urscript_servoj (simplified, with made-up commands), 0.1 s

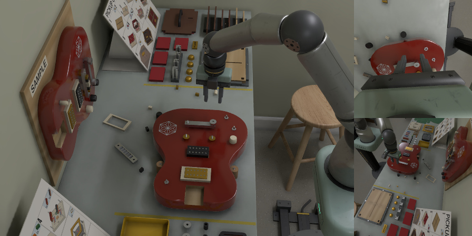R joints 1 32 -37 106 24 51 46, 469 -242 138, -1 1 -100, -100 10 1, 36. Torso joints 506. Base. Camera 458 931 1207, 8 -70 -70, -100 -10 -2
servoj([0.0155, 0.5504, -0.6435, 1.8511, 0.4181, 0.8879, 0.8072])
rq_move(171)
set_torso([0.506])
set_base([0.000, 0.000, 0.0000])

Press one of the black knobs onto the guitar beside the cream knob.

servoj([0.1102, 0.6305, -0.6060, 1.7174, 0.4277, 0.9311, 0.7071])
set_base([0.000, 0.000, -0.0001])
